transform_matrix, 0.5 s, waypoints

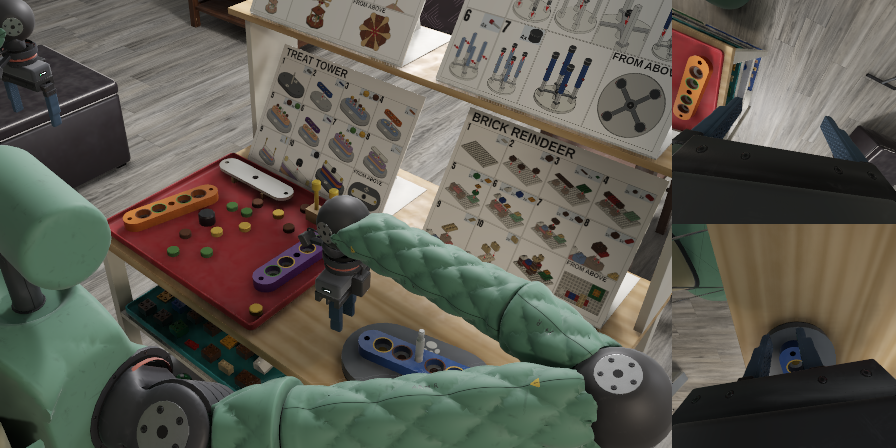R 457 -255 82, 0 -1 -100, 100 2 0, 34. L 517 552 226, 0 0 -100, 0 100 0, 110. Camera -339 -710 989, 68 40 -61, 52 -86 1
right matrix: -0.024 1.000 -0.003 0.457 1.000 0.024 -0.009 -0.255 -0.009 -0.003 -1.000 0.082; gripper: 0.034
left matrix: -1.000 0.000 -0.003 0.517 0.000 1.000 0.001 0.552 0.003 0.001 -1.000 0.226; gripper: 0.110

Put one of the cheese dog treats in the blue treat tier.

right matrix: -0.025 1.000 -0.004 0.445 1.000 0.025 0.001 -0.070 0.001 -0.004 -1.000 0.058
left matrix: -1.000 0.000 -0.002 0.517 0.000 1.000 0.002 0.552 0.002 0.002 -1.000 0.226
